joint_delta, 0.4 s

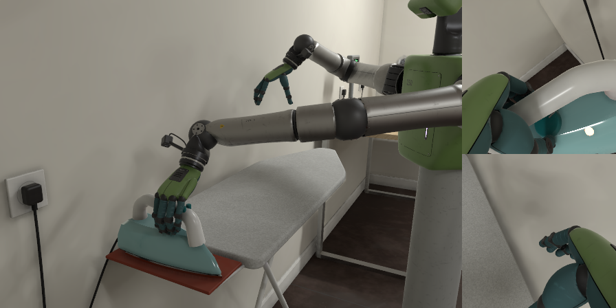R joints 102 84 -80 125 80 -79 40, 450 -357 1163, 0 0 -100, 100 2 0, 96, tips 15 -12 123, 21 106 124, 4 106 125, -13 107 122, -28 104 102. L joints 84 4 -100 25 59 -72 84, 790 199 957, 3 -1 -100, -61 -80 -1, 34, tips 15 -22 125, 21 -72 126, 4 -69 125, -13 -68 122, -28 -72 110. Camera 720 1071 1356, -8 -96 -26, -100 8 0

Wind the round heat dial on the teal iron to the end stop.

R500499500500500500500500 L502518500534498508493485t502487497i499506498m500498499r500499500l500501500
